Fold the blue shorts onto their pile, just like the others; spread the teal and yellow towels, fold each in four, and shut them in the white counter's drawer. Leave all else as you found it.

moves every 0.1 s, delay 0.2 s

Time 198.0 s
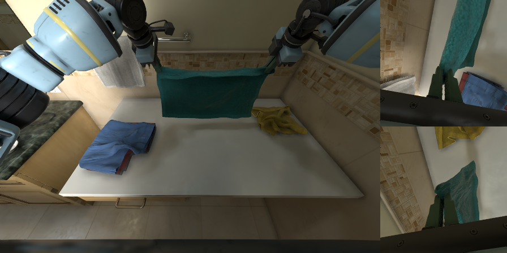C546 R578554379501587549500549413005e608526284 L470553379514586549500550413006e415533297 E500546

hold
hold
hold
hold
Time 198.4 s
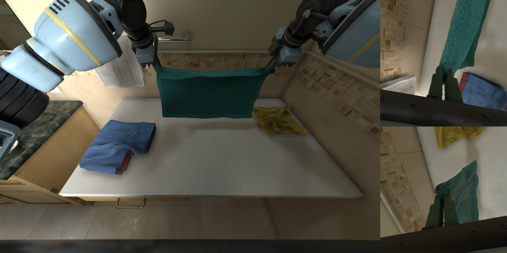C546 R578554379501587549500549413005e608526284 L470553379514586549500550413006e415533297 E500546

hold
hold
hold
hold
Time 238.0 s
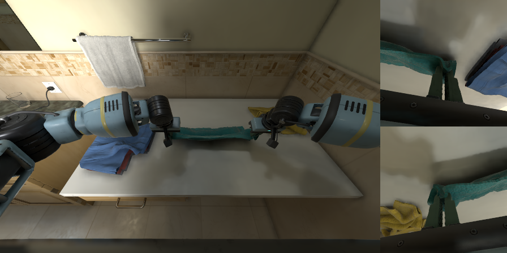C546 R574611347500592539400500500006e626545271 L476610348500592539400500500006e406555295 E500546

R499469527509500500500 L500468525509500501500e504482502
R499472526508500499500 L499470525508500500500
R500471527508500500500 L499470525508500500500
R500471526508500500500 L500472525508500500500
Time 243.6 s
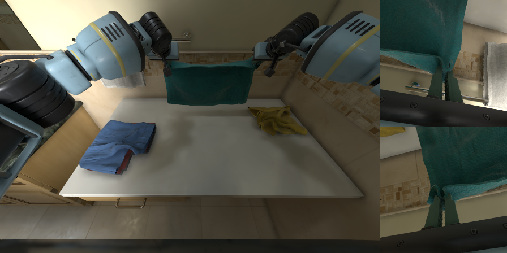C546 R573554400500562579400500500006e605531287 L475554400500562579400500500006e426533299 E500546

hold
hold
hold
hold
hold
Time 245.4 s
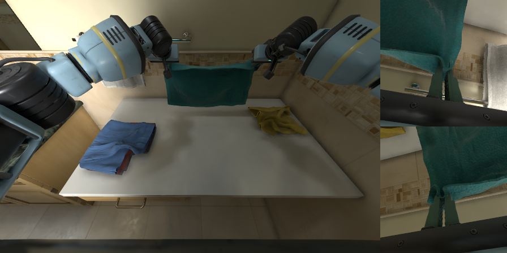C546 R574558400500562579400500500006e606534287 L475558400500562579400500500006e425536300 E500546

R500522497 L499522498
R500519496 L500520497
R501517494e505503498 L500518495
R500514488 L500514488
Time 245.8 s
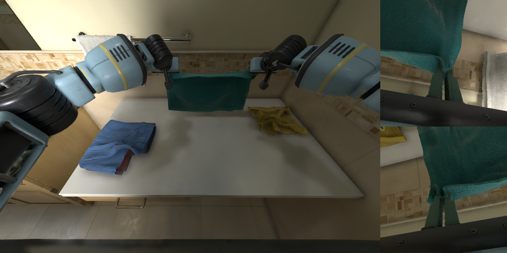C546 R574568399500562579400500501006e608538286 L475568399500562579400500500006e423541300 E500546

R500511481 L499512481
R500511476 L500510477
R501510476 L500509476e483501496
R501510476498500500500 L500509476499500500500e483500495
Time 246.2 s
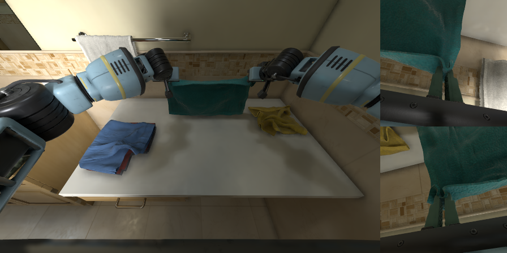C546 R574574392500562579400500501006e614539282 L475574393500562579400500500006e417544298 E500546

R500509477497500500500 L500509477498500500500
R500507477497500500500 L500508478497500500500
R500507477497500500500 L500508477497500500500
R501507477497500500500 L500507477497500500500
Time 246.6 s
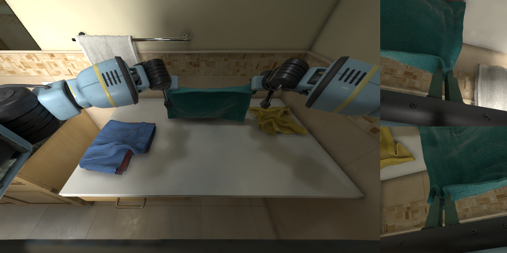C546 R574578382500564577400500501006e620540277 L475578382500563578400500500006e411544297 E500546

R500508477497500500500 L500508477497500500500
R500509477497500500500e509498490 L500509477497500500500
R500510477497500500500 L500510477497500500500
R500510477497500500500 L500510478496500500500
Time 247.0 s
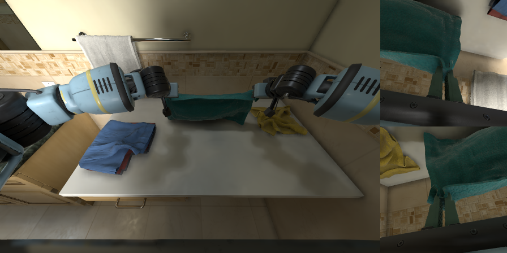C546 R574582372500567574400500500006e625541272 L475581372500566575400500500006e406546295 E500546

R500512477496500500500 L500511478496500500500
R500511478496500500500 L500511478496500500500
R500511479496500500500 L500512479496500500500
R500512479496500500500 L500513479496500500500
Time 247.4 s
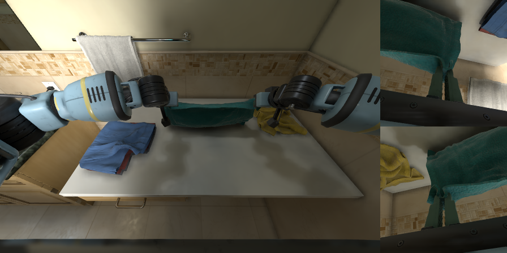C546 R573586362500570571400500500006e628542268 L475586362500570571400500500006e403547294 E500546

R500513479496500500500 L501514479497500500500
R500514479496500500500 L500514480496500501500
R500515480496500500500e505500493 L500514480496500501500
R501515481496500500500 L500515480496500500500e498503499
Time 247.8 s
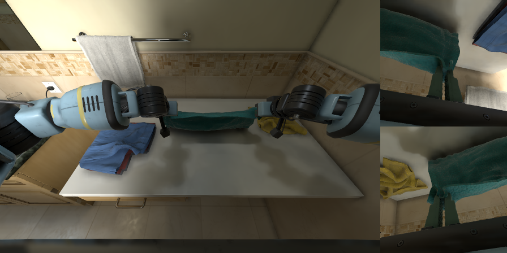C546 R573592352500574567400500500006e631544264 L475592353500574567400500501006e401550293 E500546

R500515481496500500500 L500517481495499500500
R500517480495500499500 L500516482495500500500
R500518481495500499500 L500518481495500500500
R500517482496500500500 L500518482496500500500
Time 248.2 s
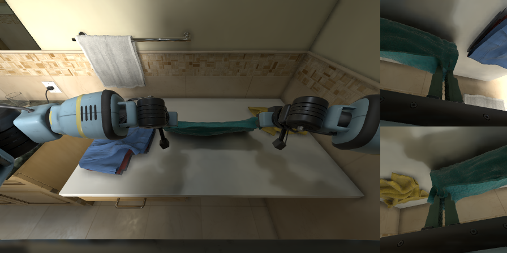C546 R573598343500578562400500500006e633544261 L475598344500578562400499500006e400552292 E500546

R500518482496500500500 L500518482496500500500
R501519483495500500500 L500518483496500500500
R500518484495500500500 L500518484495500500500
R500518484495501500500 L500519484495500500500
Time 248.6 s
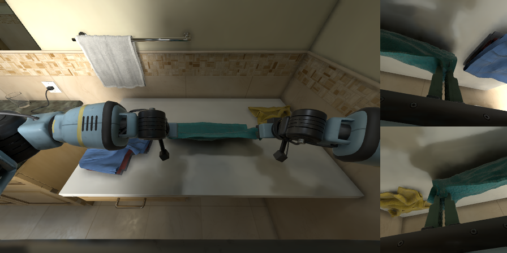C546 R573606335500582557400500500006e634547259 L475606336500582557400500500006e399556291 E500546

R500519484496500500500 L500519484496500500500
R500520484496500500500e501503498 L500520484496500500500
R500520484495500500500 L500520485495500500500
R500519485495500500500 L500521485495500500500
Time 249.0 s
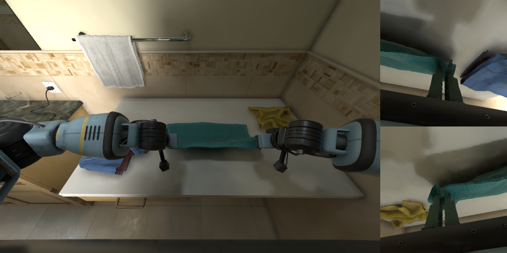C546 R573615328500586551400500500006e635549258 L475615329500586551400500501006e399560291 E500546

R500520485495500500500 L500520485495500500500
R500520485495500500500 L500520485494500500500
R500521485493500500500 L500521485493500500500
R500521485492500500500 L500521485493500500500
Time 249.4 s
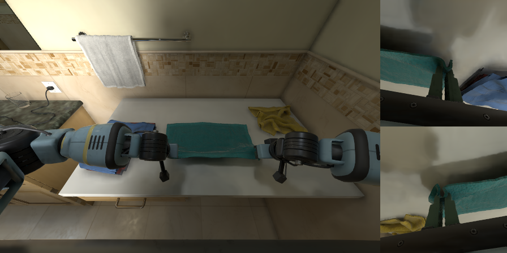C546 R573623321500590544400500501006e635552257 L475623322500590545400500501006e399565289 E500546

R500520486492500500500 L499520486492500500500
R500516488493500500500 L499517488493500500500e501504499
R500511491495500500500 L500512491495500500500
R500506495
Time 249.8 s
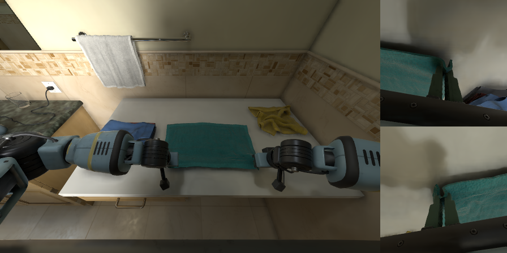C546 R573632315500594534400500500006e634554258 L475632316500594534400500501006e399568289 E500546

R500502498499500500500 L500502499
R500500500 L500500500
hold
R500500500500500500522 L500500500500500500521
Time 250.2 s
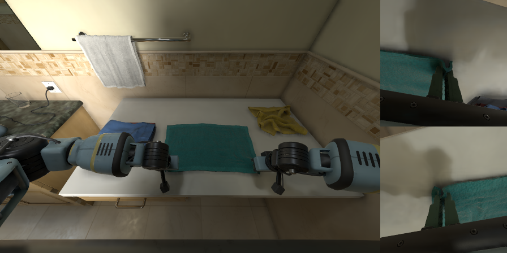C546 R573634313500595531400500500006e634555258 L475635314500595531400500501006e400569289 E500546

R502500500 L498500500
R503500500500500500540 L497500500500500500540
R505500500500500500539e501496498 L495500500500500500533
R506500500 L494500500
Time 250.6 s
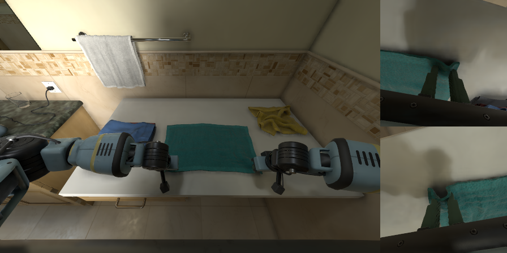C546 R574634313500595531400500501029e635554258 L474635314500595531400500501033e399569288 E500546

R506499500 L494499500
R506499500 L494499500
R506497501 L494497500
R506497501 L494497500
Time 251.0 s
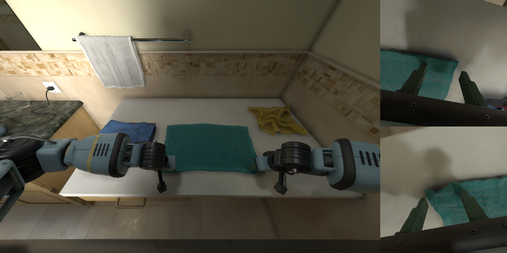C546 R576635313500595530400500500060e636554256 L472635314500595531400500501060e397568287 E500546

R505497500 L495497500
R503498500 L497498500
R502499500
hold
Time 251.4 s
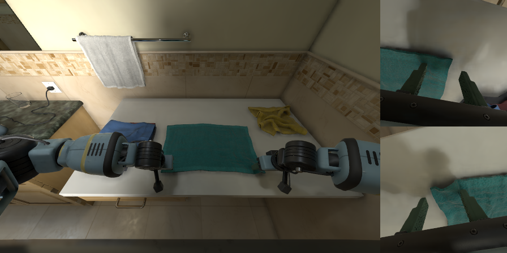C546 R579633313500595530400500501060e637553255 L469634314500595531400500501060e395567286 E500546

hold
hold
R500490501 L499490501
R500480502500500500479 L498480503500499500480
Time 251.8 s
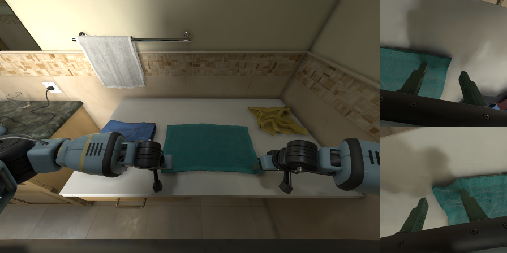C546 R579633313500595531400500500060e637553254 L469634314500595531400500501060e395567286 E500546

R501476503500498500500 L498476504499497499500
R501477504499495499500 L499478505498495499500
R500483505498490498500 L499483506498491498500
R499490506498486498500 L499490506497486497500
